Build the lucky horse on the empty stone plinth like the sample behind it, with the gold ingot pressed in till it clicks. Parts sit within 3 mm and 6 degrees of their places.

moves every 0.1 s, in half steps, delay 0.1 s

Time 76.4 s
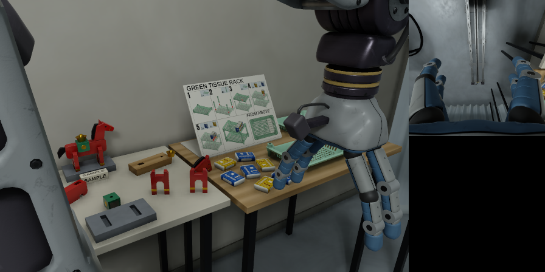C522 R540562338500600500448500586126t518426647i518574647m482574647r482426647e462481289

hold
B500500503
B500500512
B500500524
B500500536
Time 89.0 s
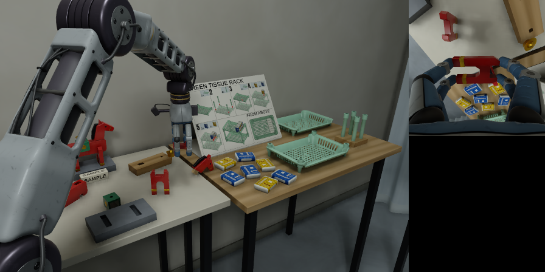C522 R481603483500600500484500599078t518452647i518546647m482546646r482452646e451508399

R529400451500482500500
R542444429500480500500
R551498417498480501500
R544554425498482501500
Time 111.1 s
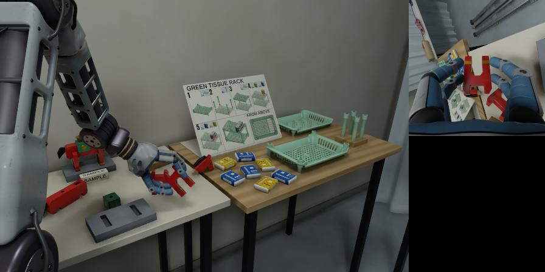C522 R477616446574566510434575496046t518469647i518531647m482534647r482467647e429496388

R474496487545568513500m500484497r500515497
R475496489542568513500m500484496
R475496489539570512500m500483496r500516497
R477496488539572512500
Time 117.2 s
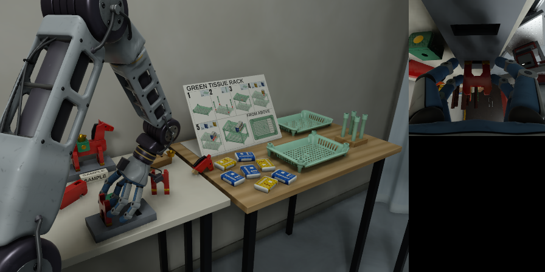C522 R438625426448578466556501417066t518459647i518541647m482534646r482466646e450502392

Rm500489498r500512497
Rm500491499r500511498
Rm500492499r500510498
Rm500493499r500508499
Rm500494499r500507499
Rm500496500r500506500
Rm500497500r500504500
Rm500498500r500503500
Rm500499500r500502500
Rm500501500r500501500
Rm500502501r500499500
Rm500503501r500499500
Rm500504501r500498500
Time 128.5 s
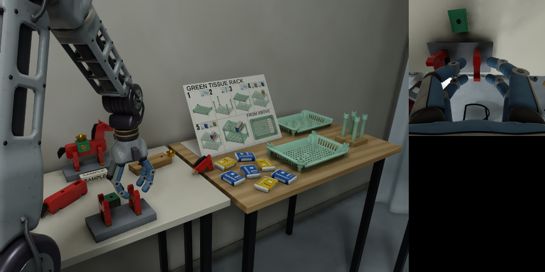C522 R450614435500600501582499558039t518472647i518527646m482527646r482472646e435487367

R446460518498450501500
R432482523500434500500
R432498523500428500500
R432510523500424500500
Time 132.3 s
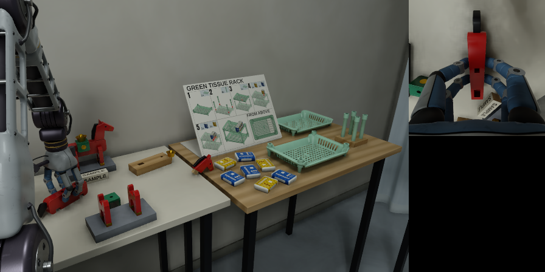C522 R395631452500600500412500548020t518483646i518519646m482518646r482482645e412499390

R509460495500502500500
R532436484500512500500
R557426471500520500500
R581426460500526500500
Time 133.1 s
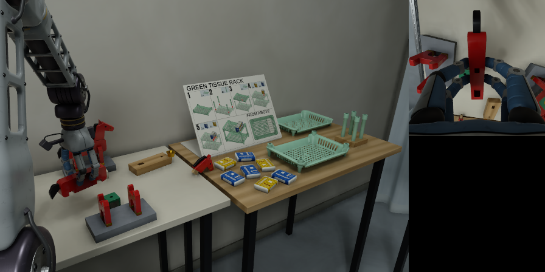C522 R416610441500600501426499568020t518483646i518519646m482518646r482482645e424487369

R600452449497528499500
R588468456499522498500
R572486465499516498500
R542510480499508498500
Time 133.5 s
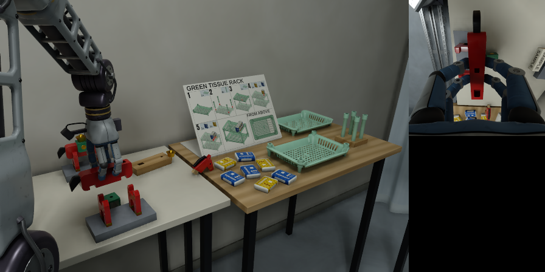C522 R436601431499600501441499581020t518483646i518519646m482518646r482482645e429483355

R515522494
R500524500
R498516501
R500508500
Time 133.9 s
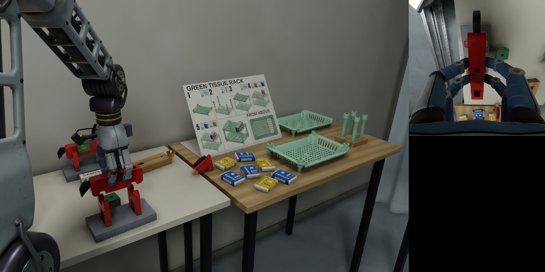C522 R442604429500600500444500583020t518483646i518519646m482518646r482482645e431483355

R500504500
R500502500
hold
hold
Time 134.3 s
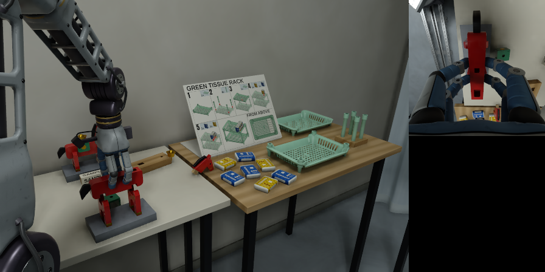C522 R442605429500600500444500583020t518483646i518519646m482518646r482482645e431483356

hold
R502506499500498500500
R503512498500496500500
R503520501
R501522502
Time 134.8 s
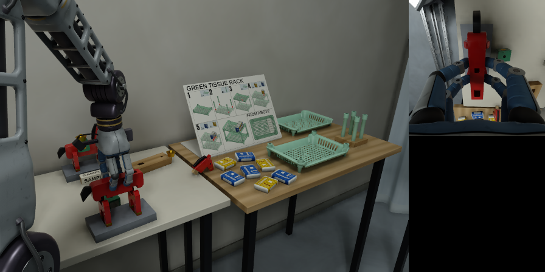C522 R442607428500600500442500582020t518483646i518519646m482518646r482482645e431483357

R500520500
R499516498
R496510498
R493504495
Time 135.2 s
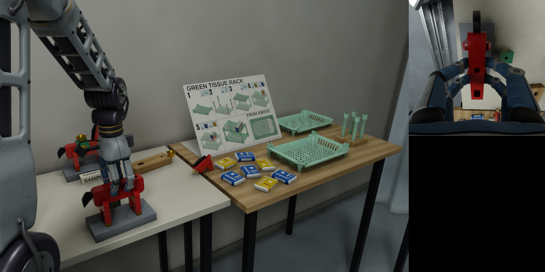C522 R442611428500600500442500582020t518483646i518519646m482518646r482482645e432484360

R492502493
R492502493
hold
R497502499
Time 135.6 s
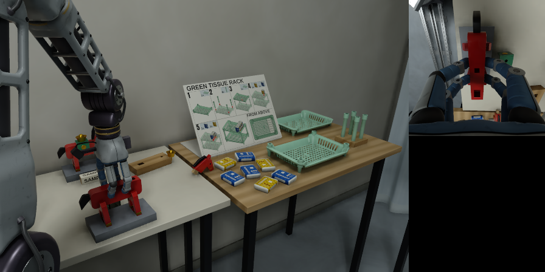C522 R440611427500600500442500582020t518483646i518519646m482518646r482482645e431484359

R501504502
R505508504
R507508505
R507508505
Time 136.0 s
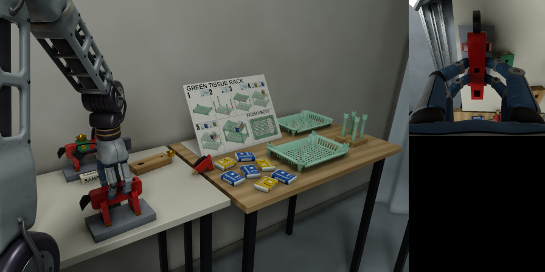C522 R441613428500600500442500582020t518483646i518519646m482518646r482482645e431484360

hold
hold
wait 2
Rt500508497i500488496m500489496r500511497
R500498500t500499500i500499500m500499500r500501500
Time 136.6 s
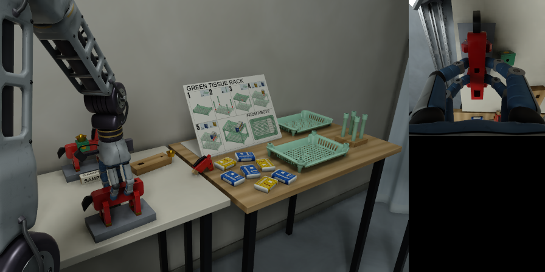C522 R442613428500600500442500582020t518483646i518519646m482518646r482482646e432485361

Ri500501500m500501500r500499500
hold
R500500500t500500499i500501500m500500499
Rt500499500m500501500r500499500
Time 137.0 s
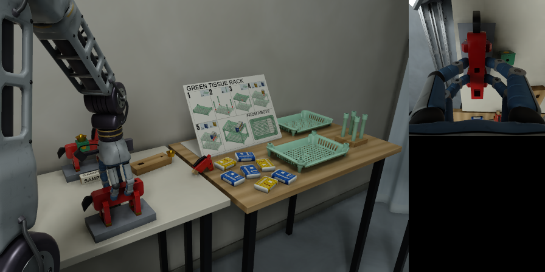C522 R442613428500600500442500582024t518481647i518521647m482520646r482480646e432484361

R500498500t500495500i500504500m500505500r500495500
R500494500t500491500i500508500m500509500r500490500
R500486500t500489500i500511500m500511500r500488500
R500474500t500489500i500512500m500512500r500488500
R500454500500498500500t500492500
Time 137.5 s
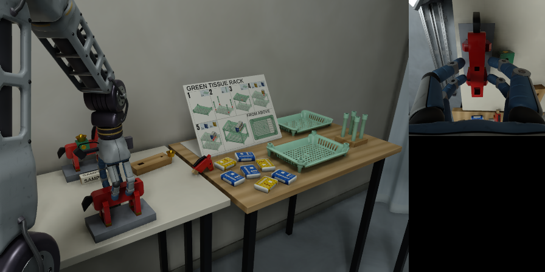C522 R442611428500600500442500582044t518470646i518530647m482530646r482469646e432484360

R498440504498492501500
R489450518492468507500
R481474534486440513500
R479498543483426515500
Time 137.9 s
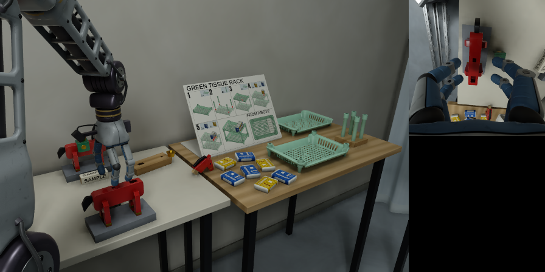C522 R440601431497600497430500572056t518464646i518536647m482536646r482464646e431483356

R477512544480422514500
R477520544478422510500
R476524542476420507500
R478528538476422502500
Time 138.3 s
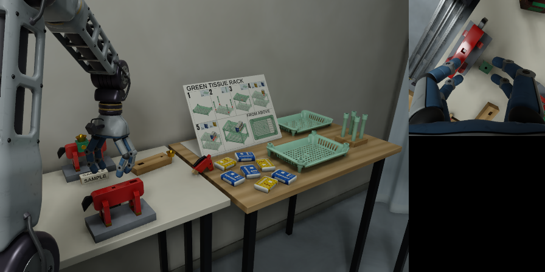C522 R435603439495598479403500524056t518464646i518536647m482536646r482464646e431488372

R479534535477422500500
R480536530477422497500
R482542524478424494500
R485548518482432492500
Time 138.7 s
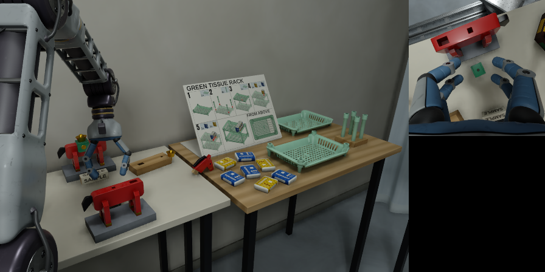C522 R432610446512593464406500467056t518464646i518536647m482536646r482464646e427497389

R490550511485442490500
R494544506492466493500
R498534501
R502524499
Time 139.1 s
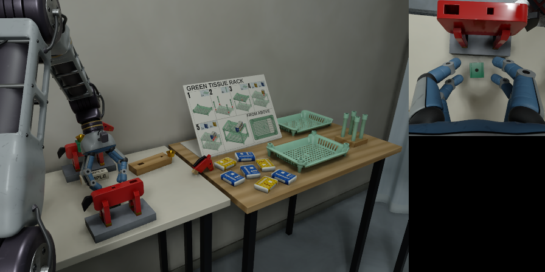C522 R430619448529588463422500438056t518464646i518536647m482536646r482464646e420504398

R500516500
R500508500
R500504500
hold
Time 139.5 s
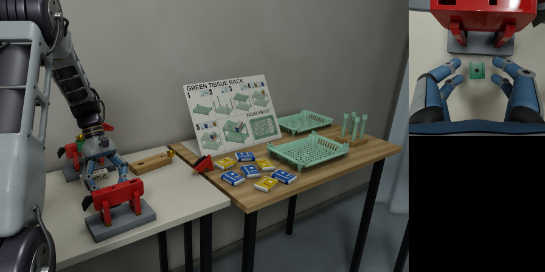C522 R430622447529588463422500438056t518464646i518536647m482536646r482464646e420505400

R500502500
hold
hold
R500518500500498500500t500503500i500496500m500497500r500503500
R498538501t500507500i500493500m500493500r500507500
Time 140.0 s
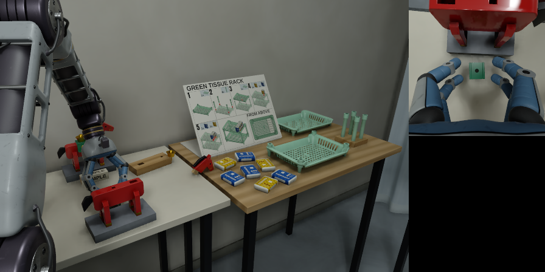C522 R430623447529588463421500438056t518464646i518536647m482536646r482464646e420505400

R498544501500498500500t500510500i500490500m500490500r500510500
R500536500t500510500i500490500m500489500r500511500
R500528500t500504499i500493498m500494499r500506499
R500520500t500500501i500499500m500501500r500499500
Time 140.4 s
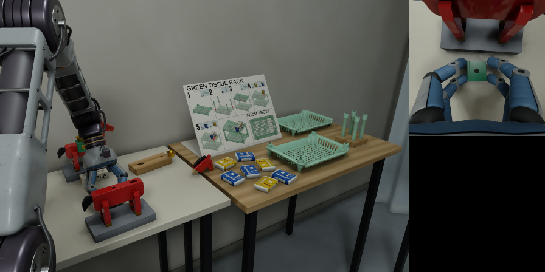C522 R430631448530588463422500437035t518475646i518526647m482526646r482474646e419509404

R500512500t500502500i500497500m500497500r500503500
R500508500t500510497i500487497m500487497r500513497
R500504500t500516494i500477492m500478493r500522493
Rt500518493i500475490m500476491r500524491
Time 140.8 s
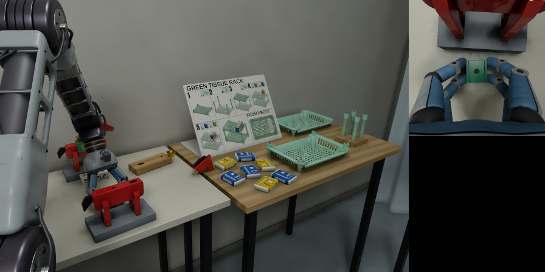C522 R430633448530588463422500437032t518476646i518524646m482524646r482476646e419510405

Rt500517495
Rm500477492r500523492
R500498500
R500482500500506500500t500516494
R502462499500514500500
R504442500500538500500
R506432499500560500500
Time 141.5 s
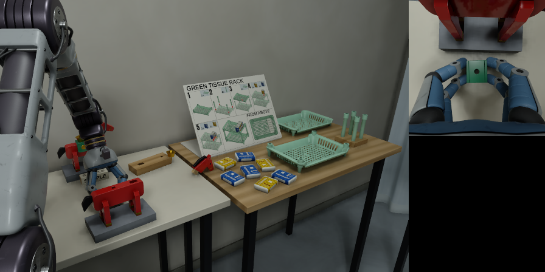C522 R430630447528588462419500441031t519476646i518524646m482524646r482476646e420509404

R508428493500574500500
R510428489500580500500
R513432483500582500500
R515434478499582503500
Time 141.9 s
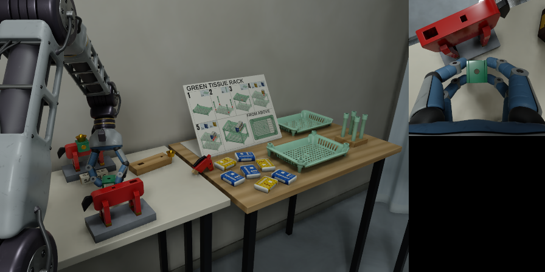C522 R431615446507588454401500486031t519476646i518524646m482524646r482476646e427504399

R519438468499580503500
R525446460498580501500
R528456449498580501500
R530466443500578500500
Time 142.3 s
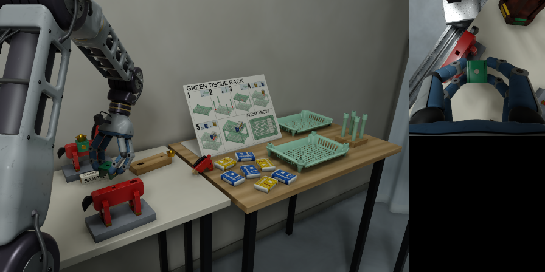C522 R434602440480588458410500543031t519476646i518524646m482524646r482476646e435496387

R529480442500566500500
R527496447500550500500
R518514467498528501500
R506524487
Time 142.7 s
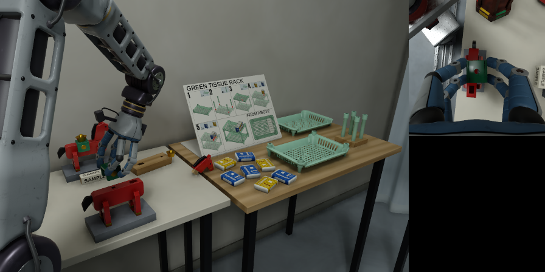C522 R439598429462588473440500580031t519476646i518524646m482524646r482476646e440489372

R500524500
R500514500
R501508502
R500506500
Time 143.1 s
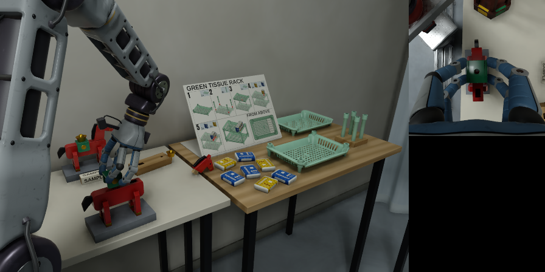C522 R440602427461588473444500583031t519476646i518524646m482524646r482476646e441489373

hold
R500502500
hold
hold
hold
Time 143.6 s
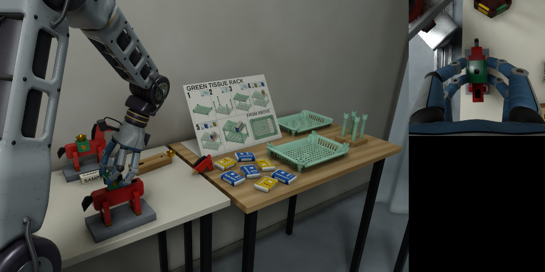C522 R440603427461588473444500583031t519476646i518524646m482524646r482476646e441490373

R498502501
R497506499
R497510499
R500512500
R500516500
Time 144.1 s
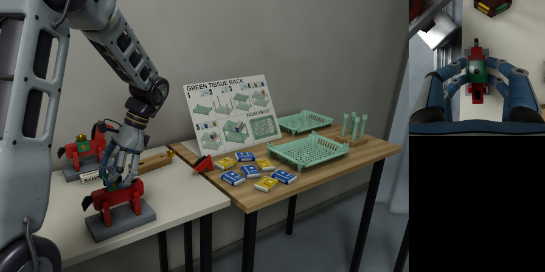C522 R440604427461588473444500583031t519476646i518524646m482524646r482476646e441490374

R500520500
R500522500
R500524500
R500522500
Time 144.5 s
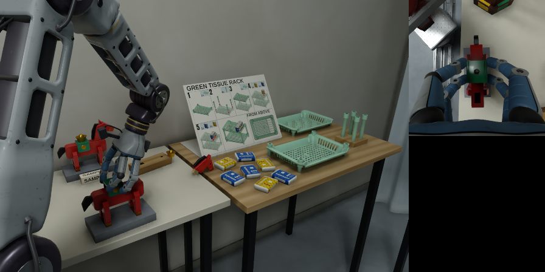C522 R440609427461588473444500583031t519476646i518524646m482524646r482476646e442491376

R500516500
R500508500
hold
hold
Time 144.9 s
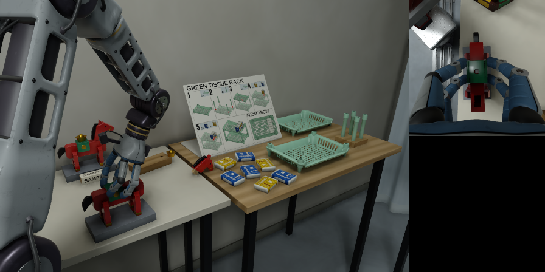C522 R440611427461588473444500583031t519476646i518524646m482524646r482476646e443492378

Rt500512496i500481494m500482494r500518494
R500498500t500504499i500493499m500494499r500506499
Rt500499500i500501500m500501500r500499500
R500500500
hold
Rt500499500i500500499m500500499r500499500
